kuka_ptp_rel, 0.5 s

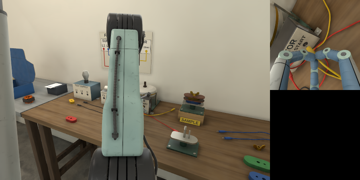R joints -10 25 108 -97 26 -67, 597 5 52, 63 -31 -71, -71 14 -69, 2, tips 0 -7 130, 9 3 133, -9 3 133. Torso joints 149. Base. Camera -268 -50 489, 94 10 -34, 11 -99 1

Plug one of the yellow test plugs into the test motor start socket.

PTP_REL {A1 0.18, A2 0.88, A3 -1.17, A4 0.44, A5 -0.17, A6 -0.63}
GRIP(0.0)
